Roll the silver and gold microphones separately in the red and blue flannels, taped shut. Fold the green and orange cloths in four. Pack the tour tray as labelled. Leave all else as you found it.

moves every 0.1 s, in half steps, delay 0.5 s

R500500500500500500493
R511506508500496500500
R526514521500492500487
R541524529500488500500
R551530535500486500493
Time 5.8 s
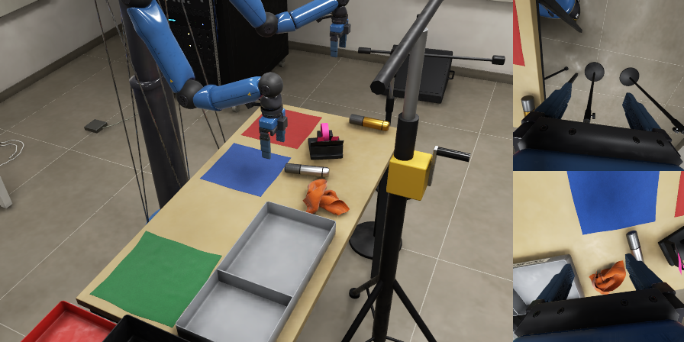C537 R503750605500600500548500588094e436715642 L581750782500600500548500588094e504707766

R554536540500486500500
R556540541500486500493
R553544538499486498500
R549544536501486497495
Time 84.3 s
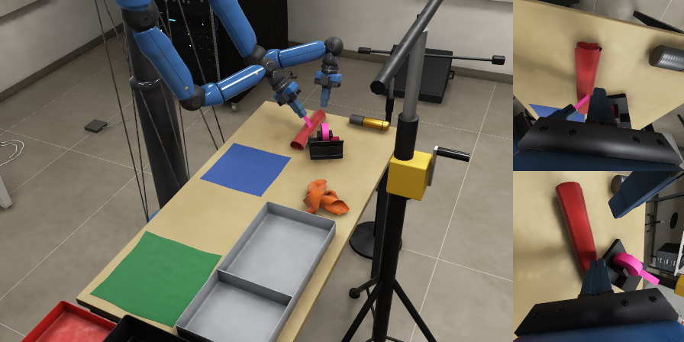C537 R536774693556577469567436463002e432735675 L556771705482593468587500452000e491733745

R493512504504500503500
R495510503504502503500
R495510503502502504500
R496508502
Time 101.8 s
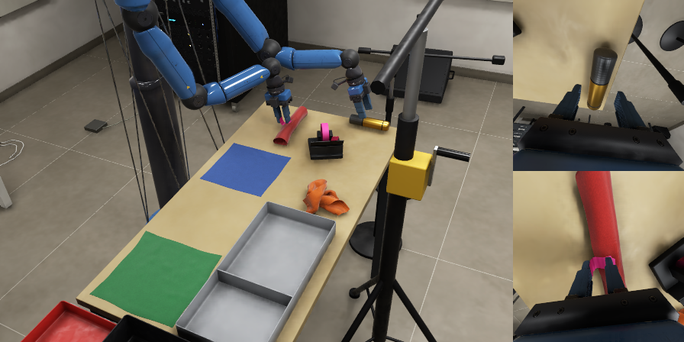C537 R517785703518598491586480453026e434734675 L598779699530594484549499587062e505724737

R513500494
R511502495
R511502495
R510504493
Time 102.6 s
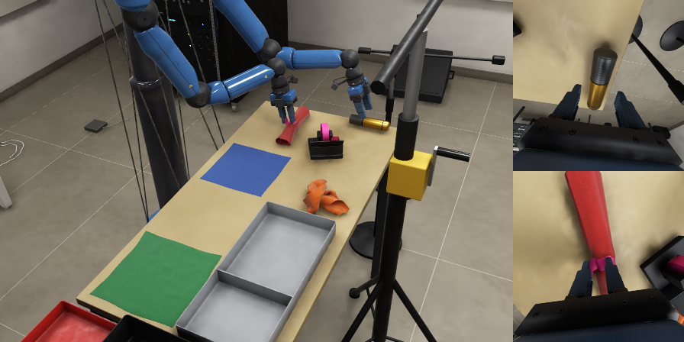C537 R522784701518598490586479453026e438733675 L598779699530594484549499587062e505724737

hold
R500504500501500502506
R498504501501500502512
R496504500502500504500
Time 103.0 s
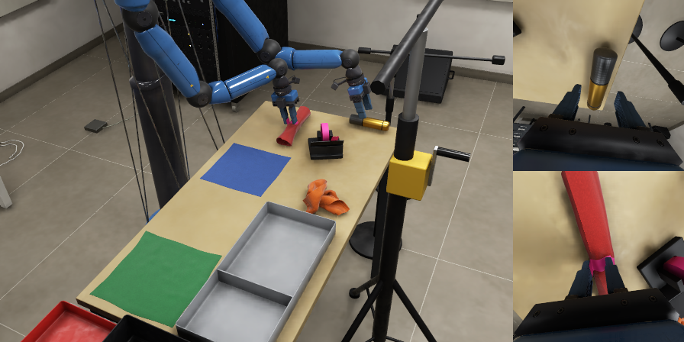C537 R523785700518598490586479453026e439733675 L598779699530594484549499587062e505724737

R495506503502500504518
R495502503502502504500
R493500504502500504505
R493502504
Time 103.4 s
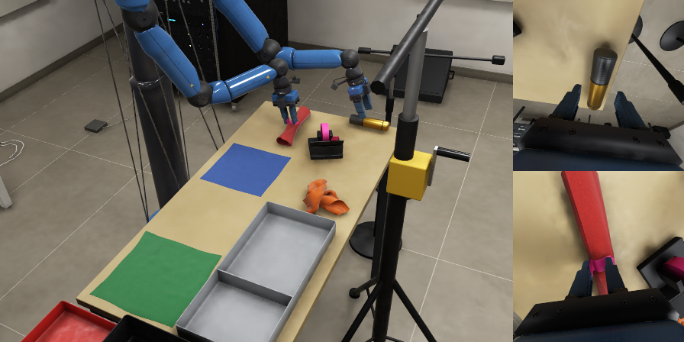C537 R523785700518598490586479453026e439733675 L598779699530594484549499587062e505724737

R493500504503500501506
R493500504502500504500
R495500503502500504506
R496500504
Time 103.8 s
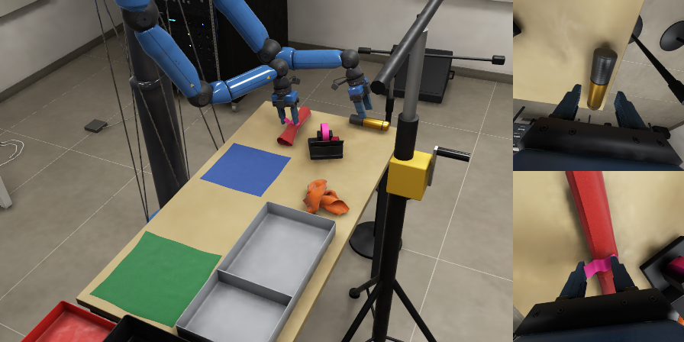C537 R522785700516598491586482453049e439732675 L598779699530594484549499587062e505724737

R493500504501500502506
R493500504502500504500
R493500504
R495500503501500502500
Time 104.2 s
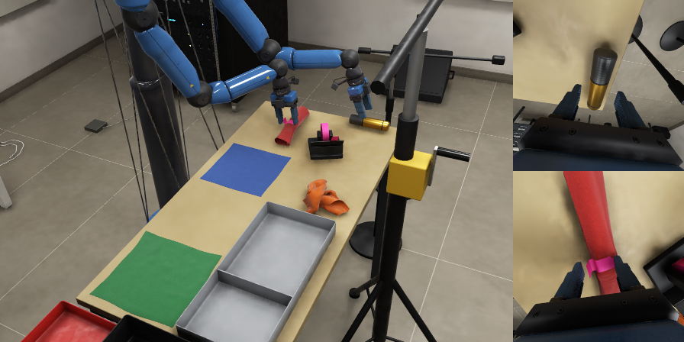C537 R521785701514599492587484453061e439733675 L598779699530594484549499587062e505724737

R495500503501500502500
hold
hold
hold
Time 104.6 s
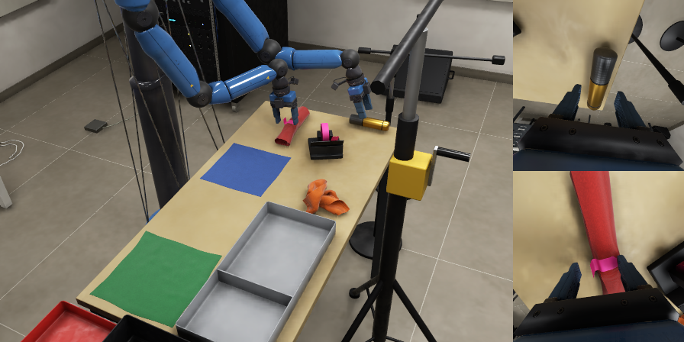C537 R519786702512599493587486453068e439733675 L598779699530594484549499587062e505724737

R504490498
R507480496
R509476496
R509478496498500496500
R509484496496500493500
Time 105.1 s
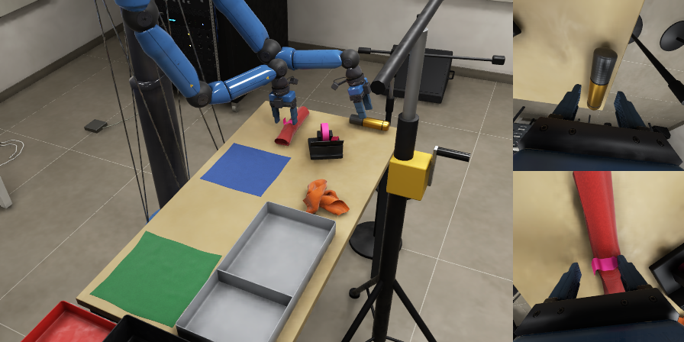C537 R519786702511599494587487453068e438733675 L598779699530594484549499587062e505724737

R506488495496500493494
R503494496497500495500
R502498499497500495500
R502500499497500495500
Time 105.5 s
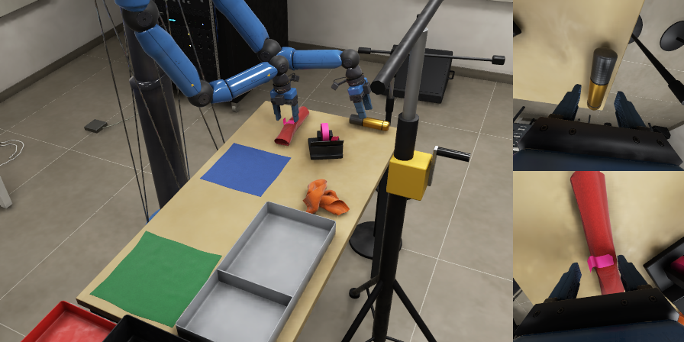C537 R520782701512599494587487453068e440732675 L598779699530594484549499587062e505724737

R502500499497500495494
R502500499497500495500
R500500500497500495494
R500500500497500495500
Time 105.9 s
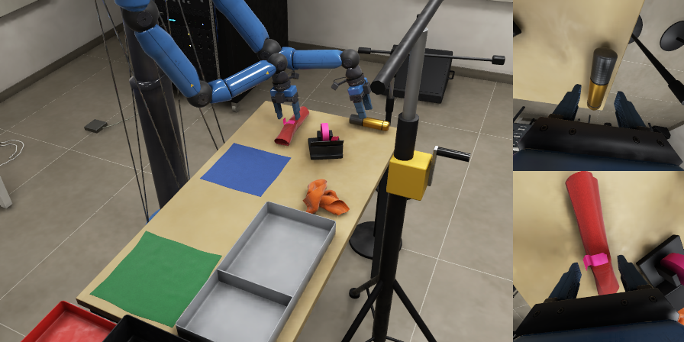C537 R521780701516598491586482453062e439733675 L598779699530594484549499587062e505724737

R500502500497500495494
R493508504495500494500
R486514507495500494494
R483518511496500493500
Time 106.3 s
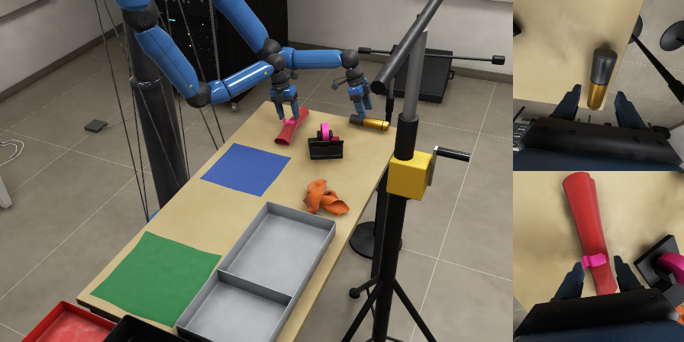C537 R522780700520597490586478453056e438733675 L598779699530594484549499587062e505724737

R480518510496500493494
R487510506
R496504502499500498494
R500500500
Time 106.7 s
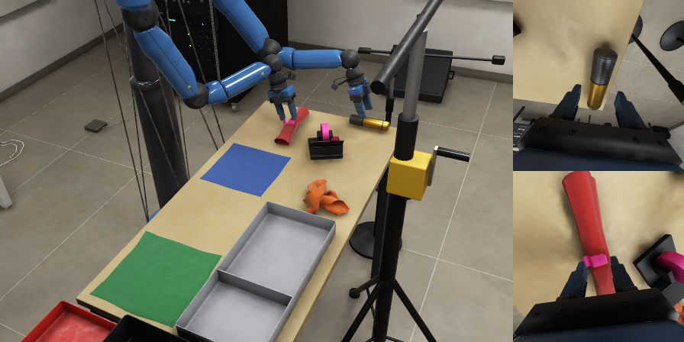C537 R521781701525596486584472454038e435734675 L598779699530594484549499587062e505724737

R500500500500500500494
hold
R500500500500500500494
hold
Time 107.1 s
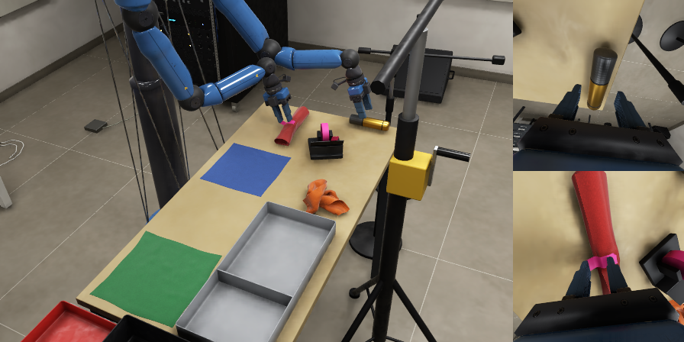C537 R518784703528595484583468455032e431736675 L598779699530594484549499587062e505724737

R499498498500500500495
hold
R498500501500500500497
hold
